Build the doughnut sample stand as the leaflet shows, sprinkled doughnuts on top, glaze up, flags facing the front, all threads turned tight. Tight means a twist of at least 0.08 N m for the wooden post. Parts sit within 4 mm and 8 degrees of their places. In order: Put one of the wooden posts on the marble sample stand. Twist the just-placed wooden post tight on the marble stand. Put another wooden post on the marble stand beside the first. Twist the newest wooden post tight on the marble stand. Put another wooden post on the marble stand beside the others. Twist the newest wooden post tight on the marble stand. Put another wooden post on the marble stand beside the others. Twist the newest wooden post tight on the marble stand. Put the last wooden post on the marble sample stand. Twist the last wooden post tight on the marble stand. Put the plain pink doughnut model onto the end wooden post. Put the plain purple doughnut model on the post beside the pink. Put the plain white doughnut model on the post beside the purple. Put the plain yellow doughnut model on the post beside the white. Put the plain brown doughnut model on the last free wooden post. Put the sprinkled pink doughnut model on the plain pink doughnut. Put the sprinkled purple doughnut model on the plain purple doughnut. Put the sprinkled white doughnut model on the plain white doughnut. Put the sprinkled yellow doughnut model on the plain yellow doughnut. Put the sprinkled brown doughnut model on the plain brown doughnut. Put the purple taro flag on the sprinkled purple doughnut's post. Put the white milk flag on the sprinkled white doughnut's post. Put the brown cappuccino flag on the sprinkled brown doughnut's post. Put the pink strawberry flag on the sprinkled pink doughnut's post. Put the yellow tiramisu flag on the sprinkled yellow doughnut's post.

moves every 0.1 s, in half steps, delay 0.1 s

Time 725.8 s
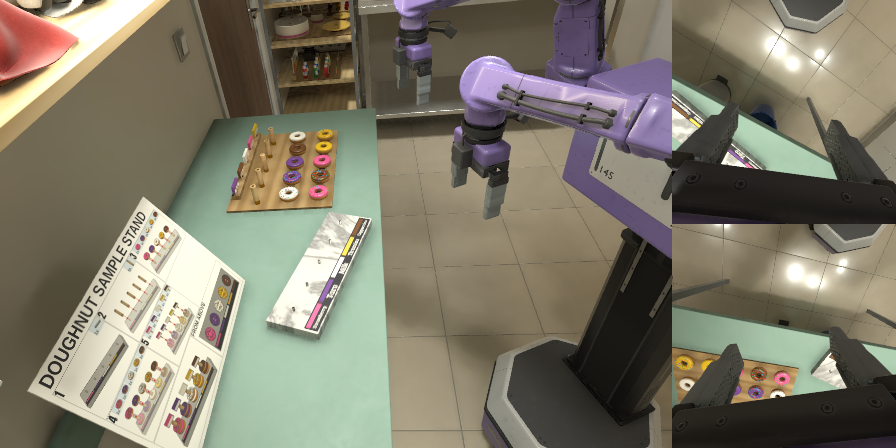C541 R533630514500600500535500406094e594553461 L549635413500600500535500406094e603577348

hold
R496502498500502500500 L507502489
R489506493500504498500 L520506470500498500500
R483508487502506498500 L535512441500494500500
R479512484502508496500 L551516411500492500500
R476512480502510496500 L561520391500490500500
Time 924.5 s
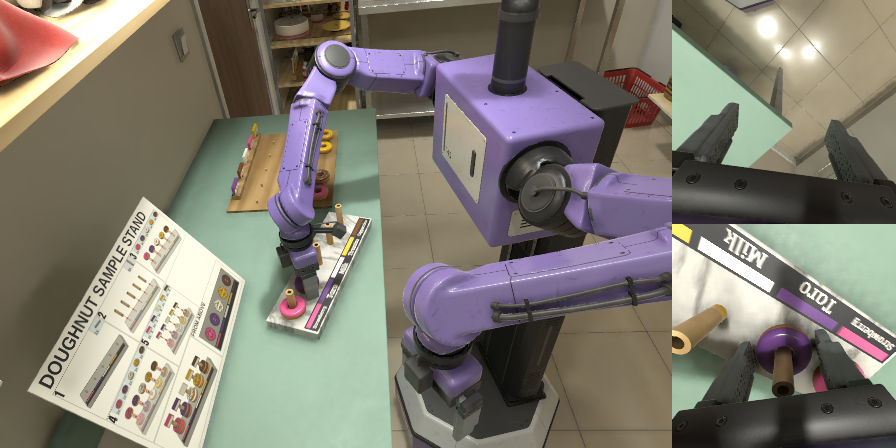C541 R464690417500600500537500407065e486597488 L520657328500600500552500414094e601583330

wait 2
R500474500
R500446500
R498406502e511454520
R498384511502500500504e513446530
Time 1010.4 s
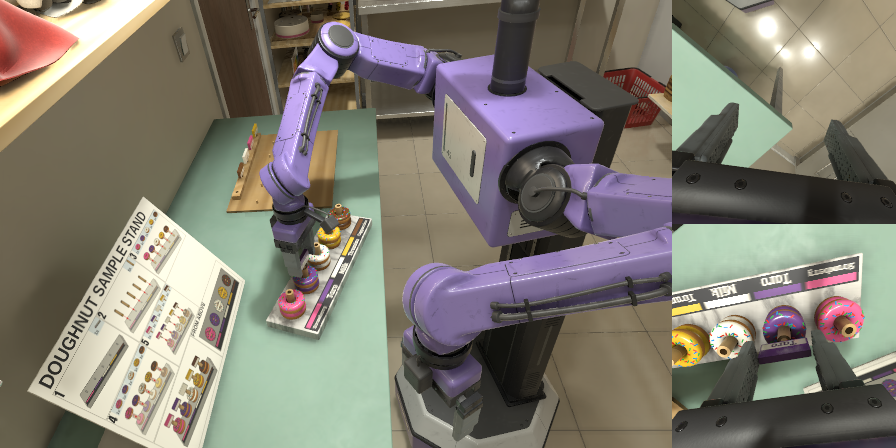C541 R464673417500600500466500406058e488589492 L520657328500600500552500414094e602583330

hold
hold
R500476500
R499452504500500500506e503484514
R489430525500498500500
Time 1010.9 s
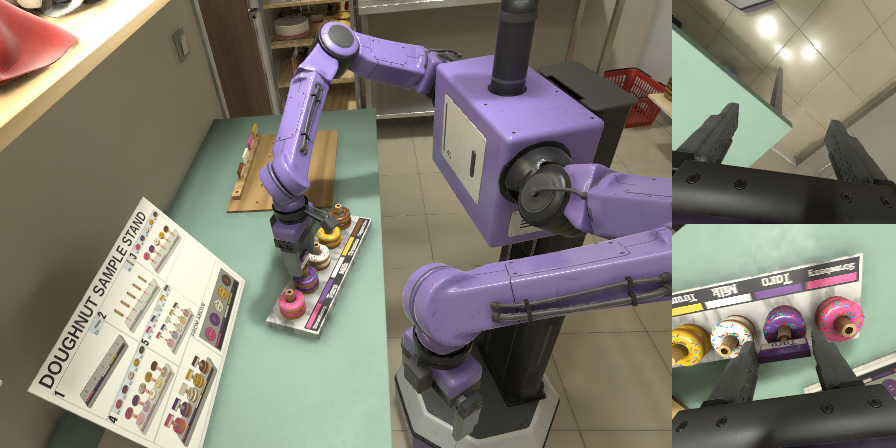C541 R464671417500600500466500406059e488589492 L520657328500600500552500414094e602583330

R477426554500496500500
R463448588500494500500
R452478613500492500500e494490600
R445502629500492498500e490506609
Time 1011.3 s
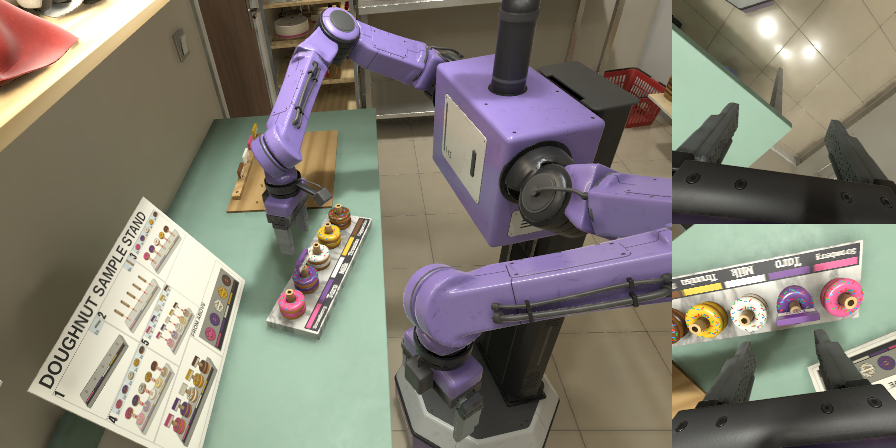C541 R460661425499600500467500405064e489584500 L520657328500600500552500414094e601583330

R442514634500492498500e492516610
R443516636502492500500e498518607
R443518636502490500500e503522602
R443516636502490500500e508524599
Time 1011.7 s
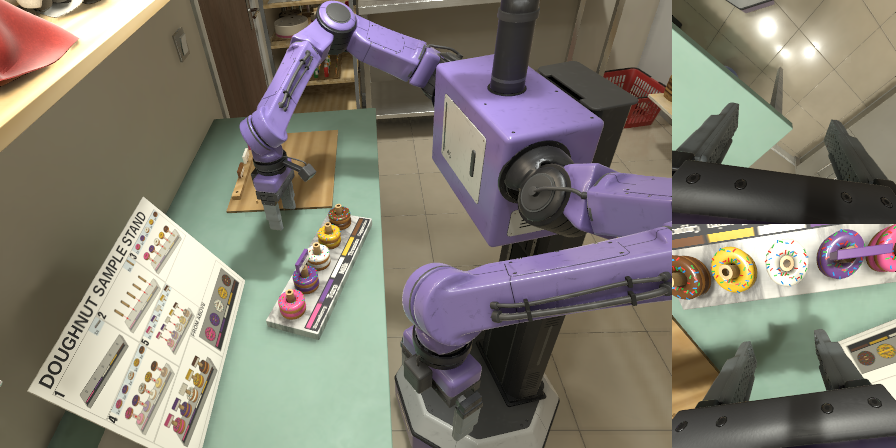C541 R452663446500600499472499404064e488585517 L520657328500600500552500414094e602583330

R442518634502490500500e513526593
R443518636502492500500e516528589
R442518634500492500500e519530584
R443516636500492500500e520530578
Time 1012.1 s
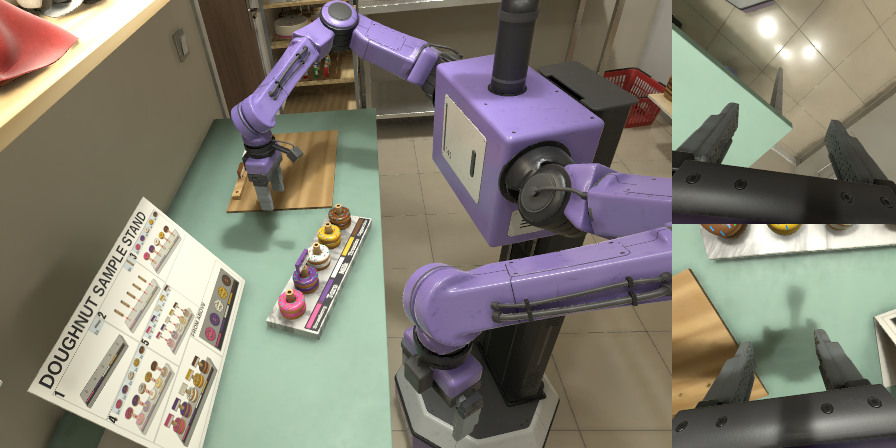C541 R443666468500600500477500403064e490590533 L520657328500600500552500414094e602583330

R443516636500490500500e523532573
R443516636502490500500e520534563
R442518634502490500500
R442518634502492502500
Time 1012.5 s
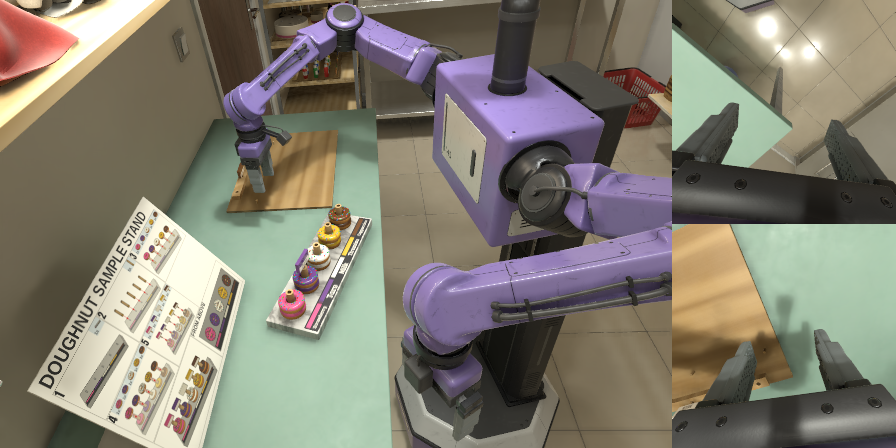C541 R434668489500600499482499402064e493595545 L520657328500600500552500414094e602583330

R442518634500492502500
R443516636500492502500e514530536
R443516636500490500500e511534528
R443516636502490500500e504536520
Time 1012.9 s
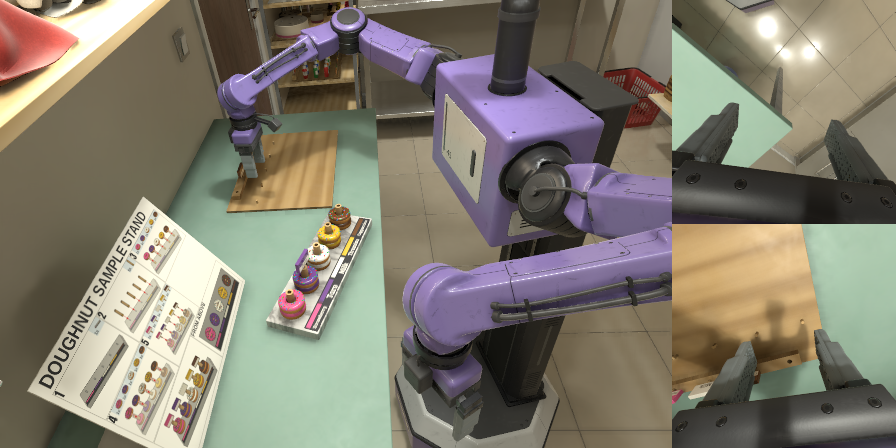C541 R425671511500600499487499401064e496599552 L520657328500600500552500414094e602583330

R443516636502492500500
R442516634502492502500
R444518632500492502500
R447520627500490502500
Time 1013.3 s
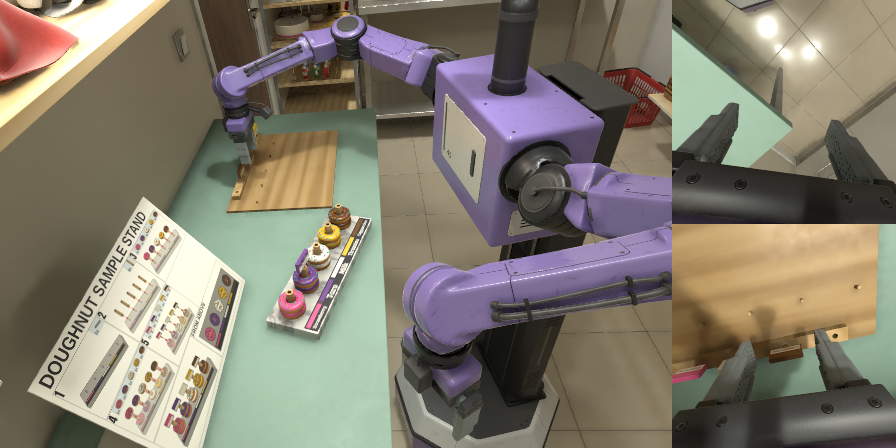C541 R416673532501600500492500400064e496604554 L520657328500600500552500414094e602583330

R450522616500492502500
R462530586
R475536553
R487530523502498502500
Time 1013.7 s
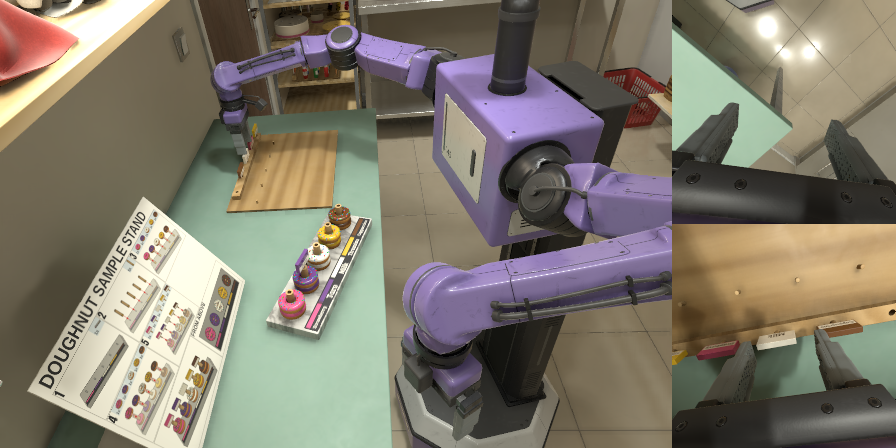C541 R410677550500600499496499400064e493609550 L520657328500600500552500414094e602583330

hold
hold
hold
hold
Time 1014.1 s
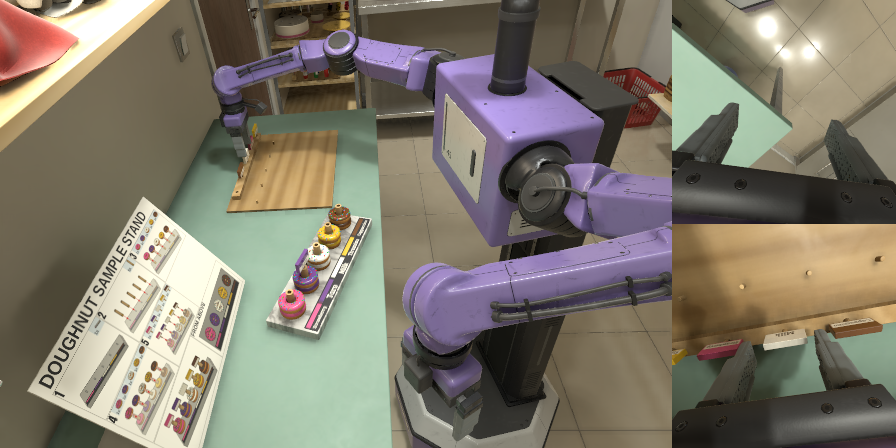C541 R409680552500600500497500400064e491612549 L520657328500600500552500414094e602583330

hold
hold
R498498498
hold
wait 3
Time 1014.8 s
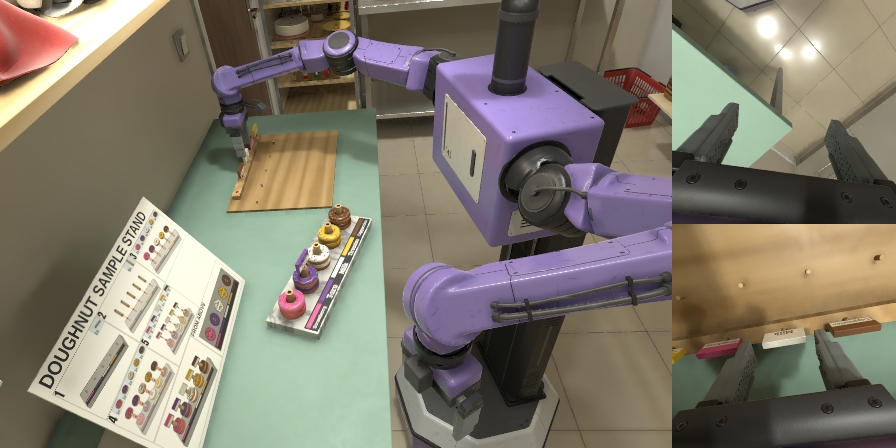C541 R408680552500600500497500400064e491612548 L520657328500600500552500414094e601583330

R500516500
R500532500500498500500
R500544500
R500542500
R500530500
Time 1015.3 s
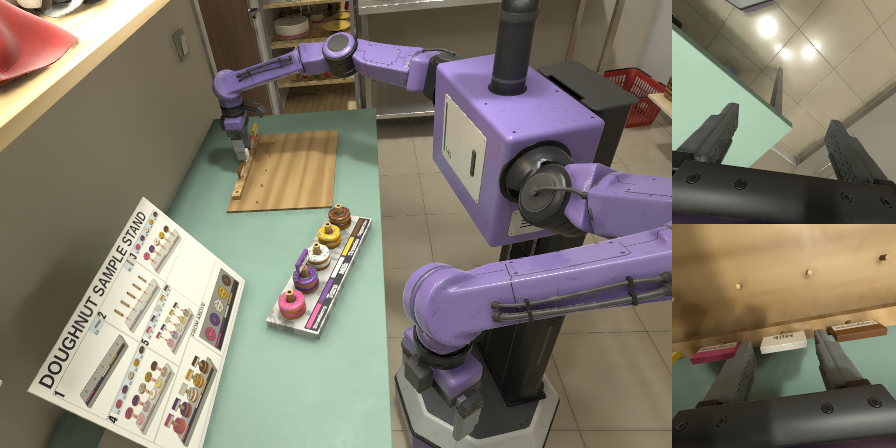C541 R408684552500600500497500400064e490613548 L520657328500600500552500414094e601583330

hold
hold
R500500500500500500480
hold
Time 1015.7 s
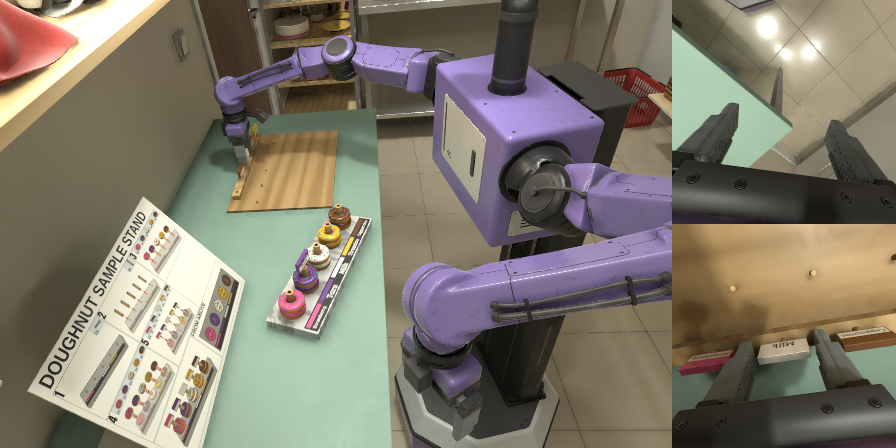C541 R408688552500600500498500400064e490615547 L520657328500600500552500414094e601583330

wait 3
R500500500500500500492
hold
hold
R500476500
R502450498e507484511
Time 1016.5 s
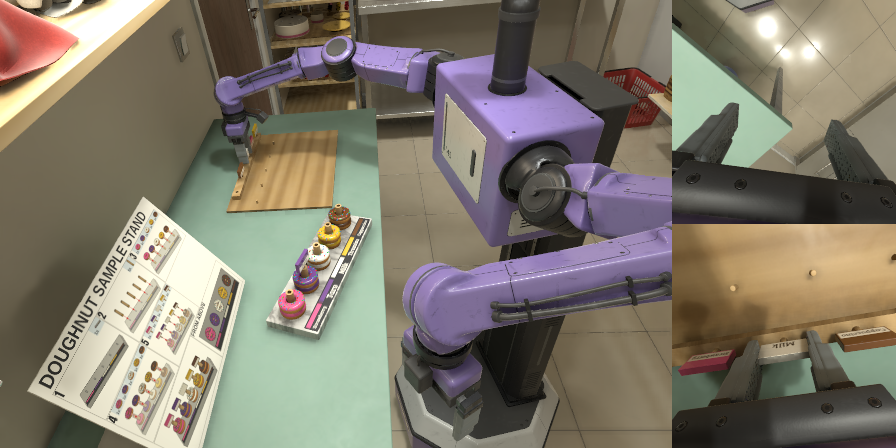C541 R408688552500600500498500400049e490615547 L520657328500600500552500414094e601583330

R506414488
R516394472
R532398443500504500500
R549416415498508498500
